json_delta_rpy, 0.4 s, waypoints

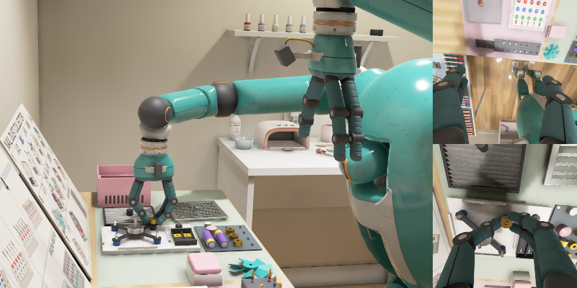R 553 -184 42, 0 -1 -100, -99 -10 0, 12, tips 0 -15 145, 12 13 146, -12 14 147. L 383 302 319, 0 0 -100, 0 -100 0, 126, tips 0 75 145, 12 -74 147, -12 -74 147. Base. Camera 746 1070 481, -25 -95 -21, -97 25 4

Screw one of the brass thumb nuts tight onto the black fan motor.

{"right": {"position": {"x": -0.5, "y": -1.7, "z": -0.1}, "rotation": {"roll": 0.6, "pitch": -0.3, "yaw": -46.8}, "grip": 0.00, "thumb": {"thumb_x": 0.0, "thumb_y": 17.1, "thumb_z": -7.5}, "index": {"index_x": 0.0, "index_y": -12.1, "index_z": -4.5}, "middle": {"middle_x": 0.0, "middle_y": -15.0, "middle_z": -6.0}}, "left": {"position": {"x": 0.2, "y": 0.2, "z": -0.1}}, "base": {"forward": 0.0, "left": -0.1, "turn_left": 0.0}}
